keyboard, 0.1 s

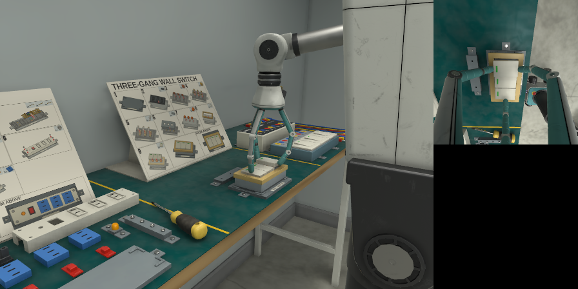R 134 293 886, 0 100 0, 42 0 -91, 88, tips 0 -38 200, 32 20 200, -65 37 201. Base. Camera 359, 0 27 96, 100 -1 0

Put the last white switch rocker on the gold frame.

> f1 x15
